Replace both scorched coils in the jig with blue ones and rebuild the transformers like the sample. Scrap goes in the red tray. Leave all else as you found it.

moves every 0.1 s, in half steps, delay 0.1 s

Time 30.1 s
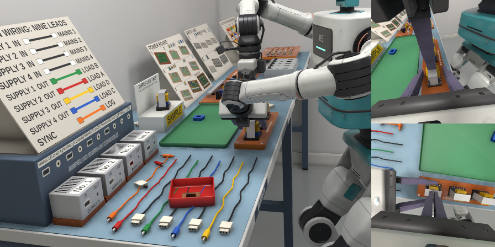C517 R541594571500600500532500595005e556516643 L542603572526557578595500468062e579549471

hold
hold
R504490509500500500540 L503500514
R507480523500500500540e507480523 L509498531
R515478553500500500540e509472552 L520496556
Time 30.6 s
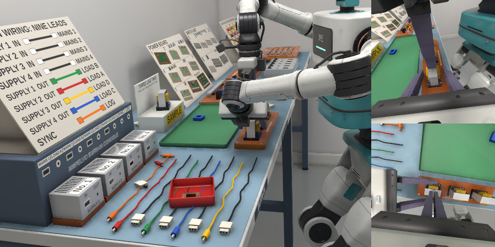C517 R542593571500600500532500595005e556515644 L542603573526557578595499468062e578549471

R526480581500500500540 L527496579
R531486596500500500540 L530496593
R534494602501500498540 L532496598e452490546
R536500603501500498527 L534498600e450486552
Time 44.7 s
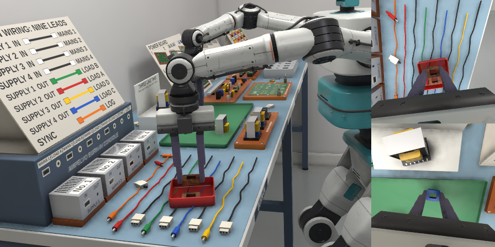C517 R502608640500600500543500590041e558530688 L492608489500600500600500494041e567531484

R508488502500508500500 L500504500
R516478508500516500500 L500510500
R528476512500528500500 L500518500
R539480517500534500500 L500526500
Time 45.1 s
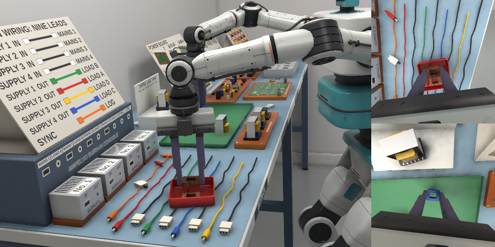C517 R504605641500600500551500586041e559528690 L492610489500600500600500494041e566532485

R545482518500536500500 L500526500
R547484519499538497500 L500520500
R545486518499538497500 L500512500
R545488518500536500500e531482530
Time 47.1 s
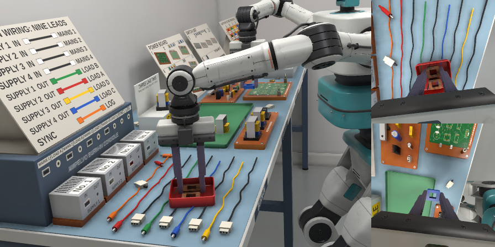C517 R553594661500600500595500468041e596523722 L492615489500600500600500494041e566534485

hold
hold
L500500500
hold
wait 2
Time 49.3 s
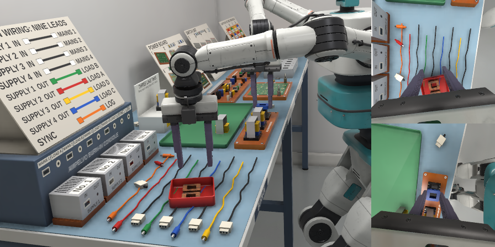C517 R558603620500600500595500468041e568510690 L496604508502599516599500489062e568530483

L526498609531508495500
L526496609531508495500e497510501
L526496609531508495500e496510502
L525496606531508495500e490516505
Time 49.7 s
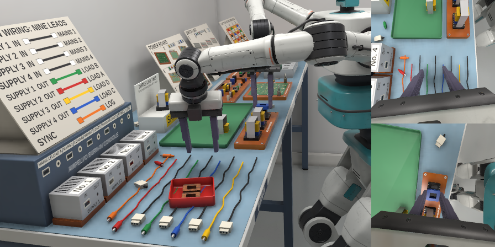C517 R558603620500600500595500468041e568510690 L502604532507593537599500483062e568533482

L525496606531508495500e489518507
L525496606529508494500
L527496607530508492500
L527496607530508492500
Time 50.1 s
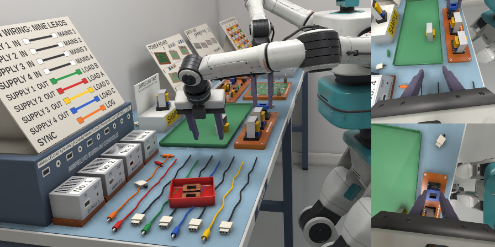C517 R558603620500600500595500468041e568510690 L508603556513582556597500477062e566536484

L527498607530508492500
L527500603530508492500
L526506597527506493500e481536524
L523510586525506494500e479532527
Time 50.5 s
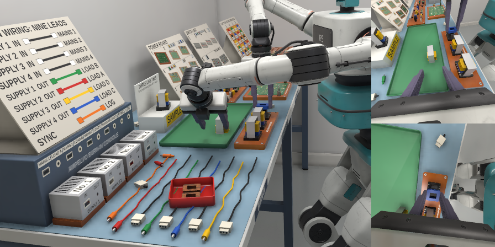C517 R558603620500600500595500468041e568510690 L514603579522566571596500471062e561544489

L517512561516504496500
L511510537509502496500
L507506516
hold
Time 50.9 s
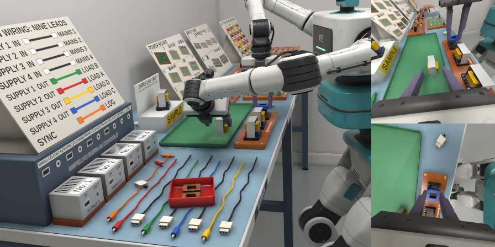C517 R558603620500600500595500468041e568510690 L517605591527558577595499468062e558550494

L500500500502500501500
hold
hold
hold
R500504500
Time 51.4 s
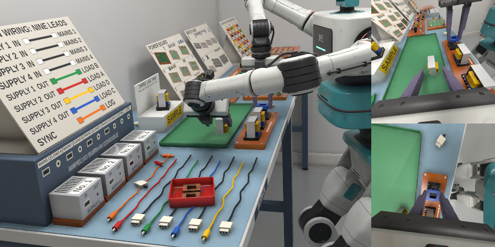C517 R558603620500600500595500468041e568510690 L517605591526557578595500468062e558550494

R500508500
R500510500
R500510500
R500512500
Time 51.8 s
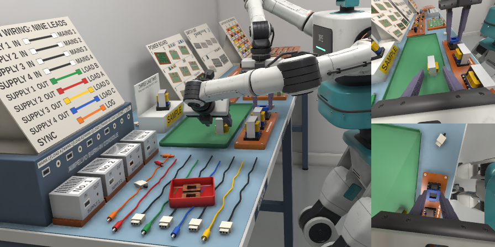C517 R558605620500600500595500468041e567511690 L517605591526557578595500468062e558550494

R500512500
R500510500
R500510500
R500510500
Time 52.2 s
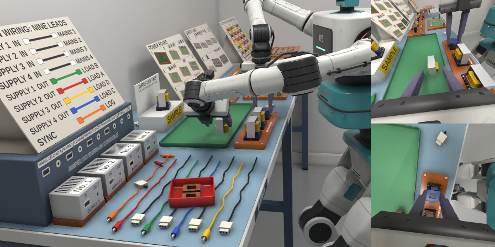C517 R558607620500600500595500468041e566512689 L517605591526557578595500468062e558550494

R500510500
hold
hold
R500500500500500500515 L503510514
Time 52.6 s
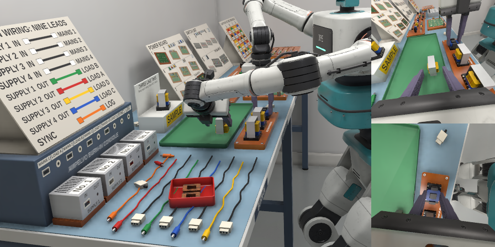C517 R558609620500600500595500468041e566513689 L517605591526557578595500468062e558550494

L507520527
L510524534
L509524531
L508520526
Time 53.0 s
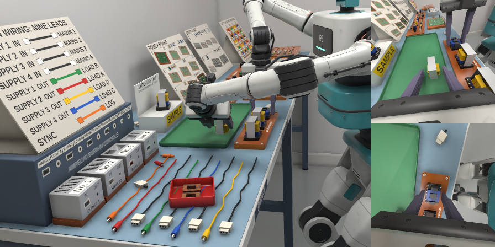C517 R558609620500600500595500468056e566513689 L519609597527557578595500468062e556552496

L505516519500500500460
R500492500 L503508511500500500460
R500482500 L501502503500498500460
R500474500
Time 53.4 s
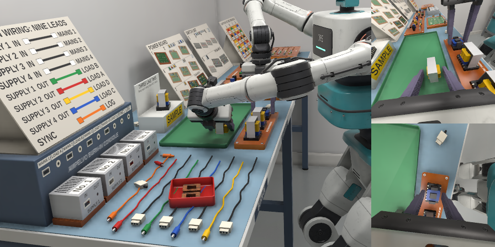C517 R558608620500600500595500468056e566513689 L520612601527557578595500468062e555554499

R501468503
R504464512497500501500
R507464523495500501460 L500498500
R514466543486500503460 L500490500
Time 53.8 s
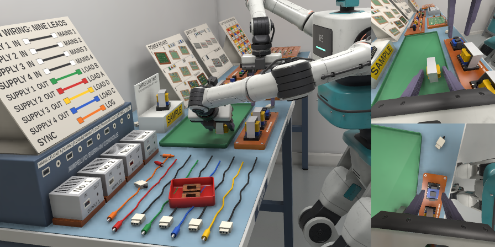C517 R558600622499600498595500468056e569511692 L520612601526557578595500468061e555554498

R517468557477500507460e588528614 L500480500500500500460
R519472558474500508500 L501472503500500500490
R517478552477500507460 L502470504500502500490
R512486538485500505477 L513466506500500500490
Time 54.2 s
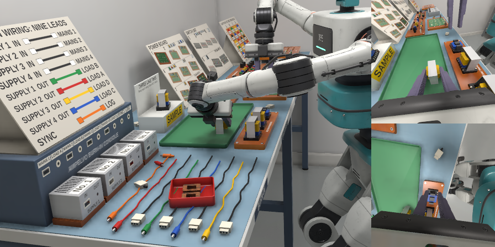C517 R562594633494598481595500468019e587517714 L520608601526557578595500468041e555552498

R509492524492500502500 L528460515500500500500
L555462529
R501500503 L577468542e507470488
L589474546e507464492
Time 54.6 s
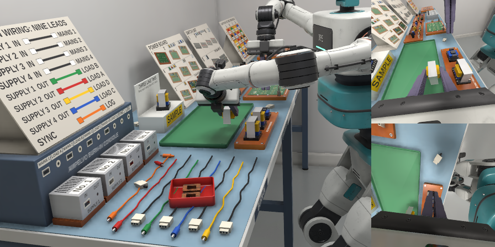C517 R564592638492597475595500468004e598525724 L529600606526558577595500468041e557547495

Re500500500 L590478547
L590482547
L587484545
R502502501 L572494536
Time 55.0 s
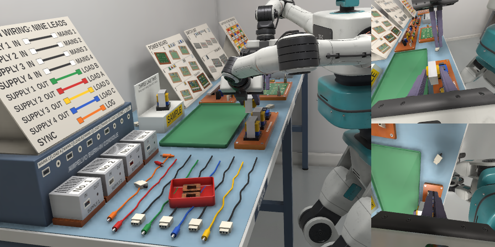C517 R564592638492597476595500468004e598525723 L549596616526558578595500468041e557539495

L549502527
L525514513
L508522502
L500522500
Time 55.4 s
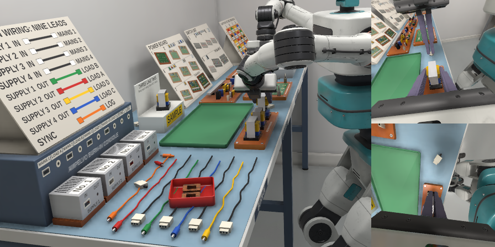C517 R564592638492597476595500468004e598525723 L558598621526557577595500468041e556536498

L497520501
L500512500
hold
hold
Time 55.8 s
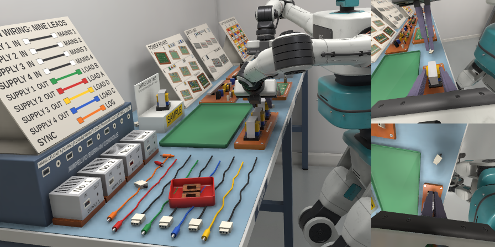C517 R564592638492597476595500468004e598525723 L558601621526557578595500468041e555539499

hold
L500504500
L498510499
L498514499
L500512500
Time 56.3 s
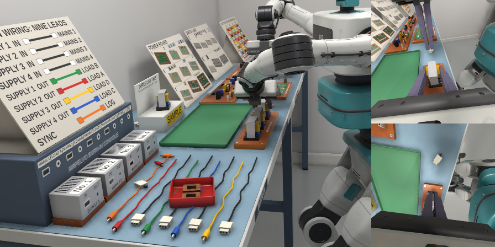C517 R564592638492597476595500468004e598525723 L558602621526557578595500468041e555540499

L500506500
hold
hold
R496500491 L500506500499500502521
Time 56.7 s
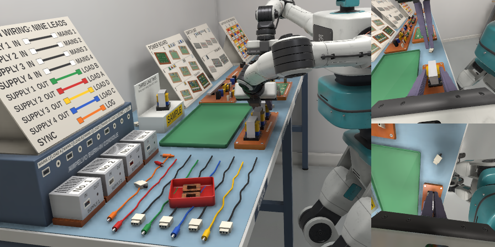C517 R564592638492597476595500468004e598525723 L558603621527557578595500468041e555541499

R493500477 L500504500
R485500458
R479500441 L500502500498500499500
R477500430e436456440
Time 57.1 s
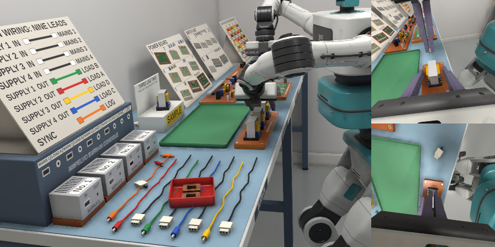C517 R561592631492597476595500468004e593521719 L558604621526557578595500468062e555541499

R477504430e440460436
R482512449
R490520470
R496520488
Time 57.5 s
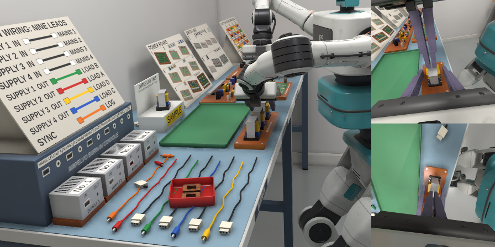C517 R557594618492597476595500468004e580514707 L558603621526557577595500468062e555540499

R499518497
R500518500
R502520501
R502524501 L498502499
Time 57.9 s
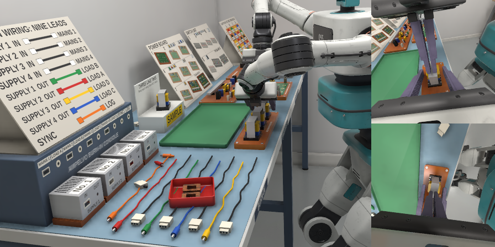C517 R556596617491597475595500468004e577514705 L558603621526557577595500468062e555540499

R502526501
R502526501
R502524501
R502514501
R502500501
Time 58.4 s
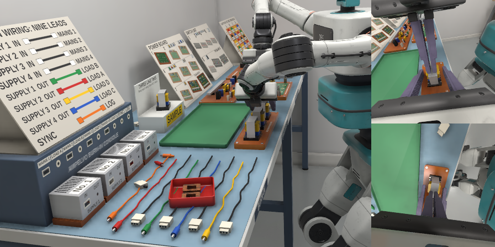C517 R557597617491597476595500468004e577515705 L558604621526557577595500468062e555541499

R502486501
R500476500
R500480500
hold
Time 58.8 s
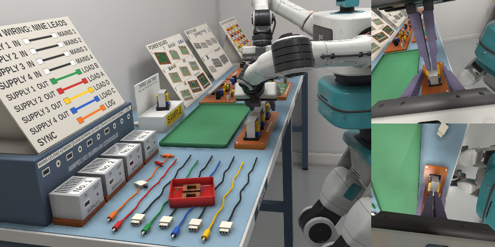C517 R557593617492597476595500468004e578514705 L558603621526557577595500468062e555541499

hold
hold
R502488501500500500540 L498492492497500501538
R502474504500500500540 L494478483493500503500
R505452515500500500540e528486515 L488460465487500506500
